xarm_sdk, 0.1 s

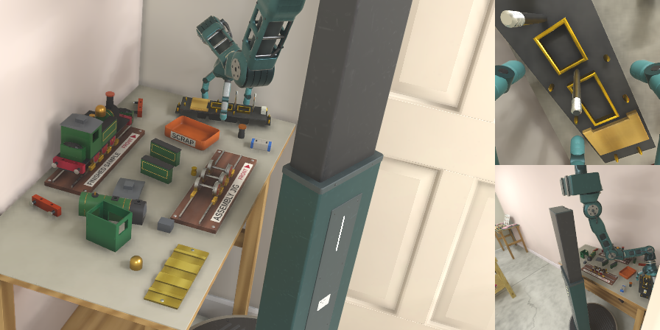R 407 -211 40, 0 0 -100, 33 94 0, 121, tips 0 -69 152, 60 34 152, -60 35 152. Base. Camera -850 1215 1013, 53 -66 -52, -72 -68 12
arm.set_servo_cartesian([407.2, -210.8, 39.8, 179.9, 0.2, 160.5])
arm.set_gripper_position(697)
arm.move_thumb(0.0, -68.5, 152.0)
arm.move_index(59.7, 34.5, 152.4)
arm.move_middle(-60.0, 34.6, 152.2)
base.move(0.0, 0.0, 0.0)

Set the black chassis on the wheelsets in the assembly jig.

arm.set_servo_cartesian([407.3, -210.9, 34.7, 179.9, 0.3, 160.5])
arm.set_gripper_position(699)
arm.move_thumb(0.0, -68.5, 151.9)
arm.move_index(59.2, 34.7, 152.5)
arm.move_middle(-60.0, 34.7, 152.1)
base.move(-0.2, 0.0, 0.0)
